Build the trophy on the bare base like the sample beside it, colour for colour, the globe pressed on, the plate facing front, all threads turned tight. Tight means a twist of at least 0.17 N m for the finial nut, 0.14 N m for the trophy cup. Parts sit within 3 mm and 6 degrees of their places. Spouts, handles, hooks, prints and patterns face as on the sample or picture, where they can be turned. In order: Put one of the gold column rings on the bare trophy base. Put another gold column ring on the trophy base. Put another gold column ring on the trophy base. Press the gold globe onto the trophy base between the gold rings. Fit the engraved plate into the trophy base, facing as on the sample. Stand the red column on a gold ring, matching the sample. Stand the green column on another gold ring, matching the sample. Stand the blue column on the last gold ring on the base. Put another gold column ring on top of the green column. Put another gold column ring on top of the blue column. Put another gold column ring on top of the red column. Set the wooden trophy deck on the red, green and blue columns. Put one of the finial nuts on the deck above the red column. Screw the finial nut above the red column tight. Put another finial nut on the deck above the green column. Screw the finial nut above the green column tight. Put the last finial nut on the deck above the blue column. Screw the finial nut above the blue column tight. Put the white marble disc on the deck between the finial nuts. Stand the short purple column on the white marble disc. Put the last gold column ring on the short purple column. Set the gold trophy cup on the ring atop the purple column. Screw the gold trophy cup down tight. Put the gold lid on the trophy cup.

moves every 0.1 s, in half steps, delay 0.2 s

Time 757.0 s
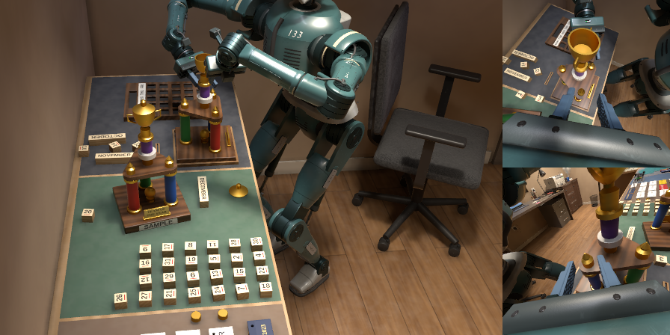C537 R478755690559542431424501435041e448722802 L487728652478574564594500533042e567708593

L506550493526486510500
L499560502519490507500
L494570513511494505500
L490568522
L489560524
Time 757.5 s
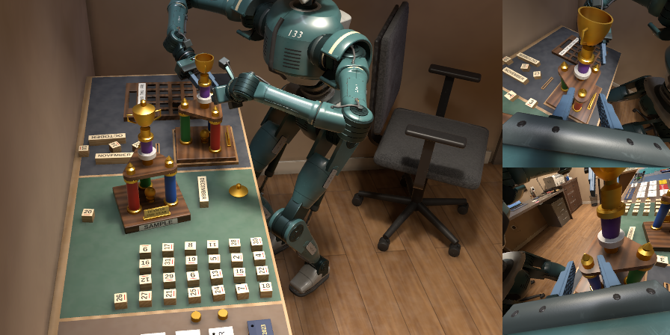C537 R478756690559542431424500435041e448722802 L488744652465558574590499543042e578723592

L489546524500500500500
L491532523
L493518517
L495510509
hold
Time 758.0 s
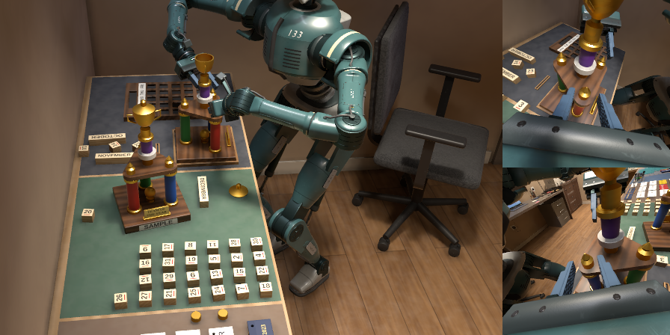C537 R478756690559542431424500435041e447722802 L485755658465557574590499543042e575728593

hold
hold
R509506490500500500497 L495506509499500502492
R516512482500500500496 L491514516e489498501
R516512480 L491518518
R513510483500500500497 L492514514
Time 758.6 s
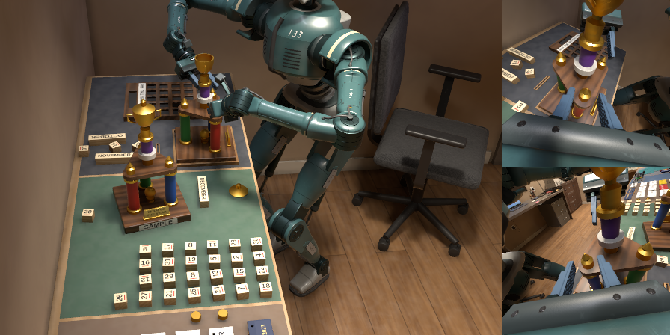C537 R479757689559542431424500435037e446723800 L484756659464557574590500543036e573728593

R509506490e493498490 L495508509
hold
L500500500
hold
hold
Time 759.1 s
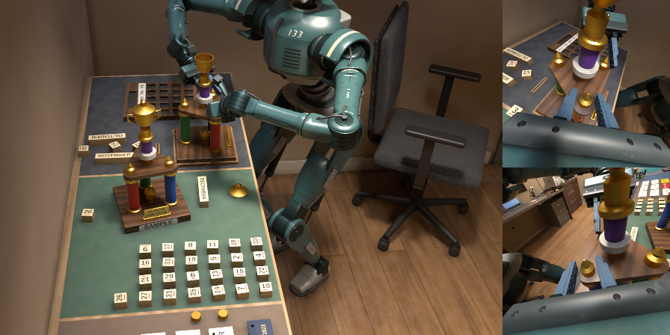C537 R482758686559542431424500435034e445723797 L483758662464557574590500543034e571728593

L500500500
R500500500500500500466 L500500500500500500466
hold
hold
hold
hold
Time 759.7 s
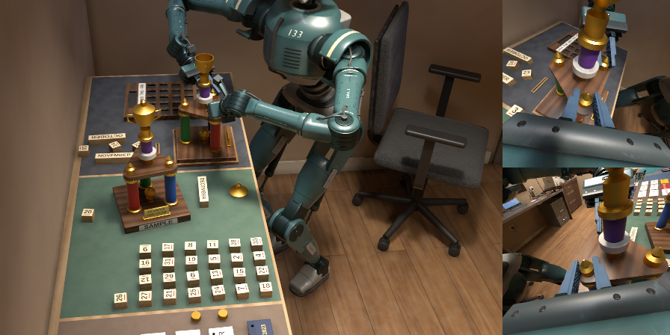C537 R481758686559542431424500435024e445723797 L483758662464557574590500543024e571728593

hold
R502500501500496500500 L500500500500496500500
R502500501500492500500 L500500500500492500500
R502500501500492500500
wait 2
R500500500500506500500 L500500500500506500500
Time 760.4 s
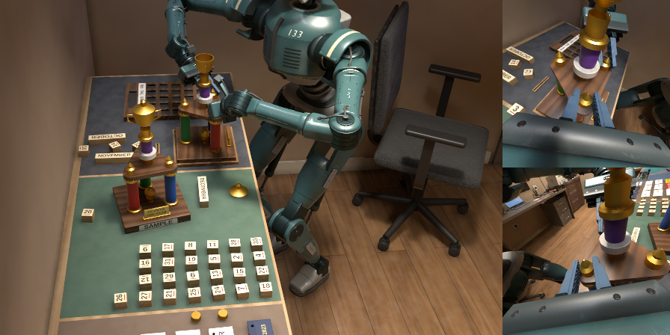C537 R481758686561542433426500433024e444723796 L483758662462557573589500546024e572728593

R500500500500514500500 L500500500500514500500
R500500500500514500500 L500500500500512500500
L500500500
hold
hold
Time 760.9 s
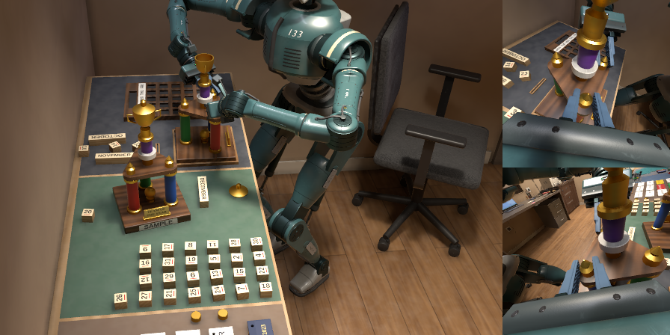C537 R481758685557542429422500438024e445723798 L483758662467557575591500540024e570729593

R500500500501506498500 L500500500500508500500
R500500500501512498500 L502500501500512500500
L500500500500510500500
hold
L500500500
hold
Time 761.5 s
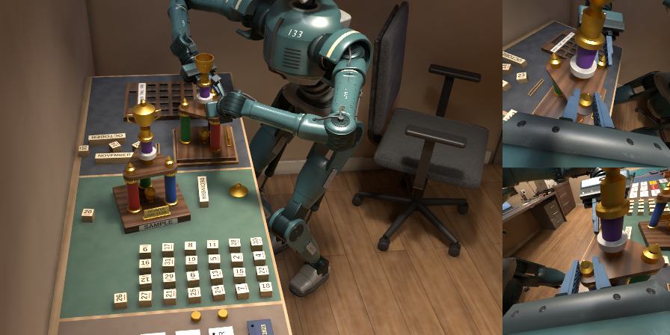C537 R481758685554542427419500441024e446723799 L483758662471557577593500536024e569729594

R499500502500502500515 L500500500500502500515
hold
hold
R500500500
R499498502 L502498499
R490488514 L506486485
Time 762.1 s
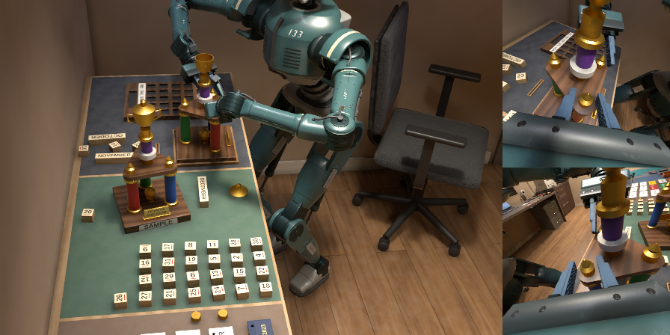C537 R481758686553542426419500441039e446723799 L483758662471557577594500535039e569729594

R477478529 L511472468
R465472542502504501500 L518468453496500499500
R455474548506508502500 L522476444494500498493
R444492551510514507500 L528510431487498496500
R434510550514522510500 L532546424479498492500
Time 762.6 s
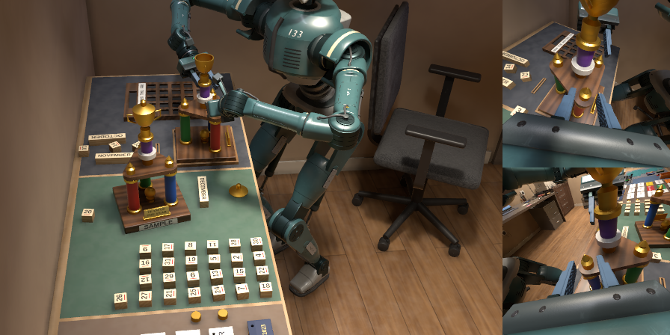C537 R476754692551543426418500443039e453719808 L486753654471559576594500535039e574726592

R428522548518528509500 L536568419476498491500
R424526549523530509500 L536574417474498490500
R423526551523530509500 L536574419474498490500
R423526553523530509500 L535572423474498488500e525494499
R425524551523528507500 L531566428476498491500e519494499
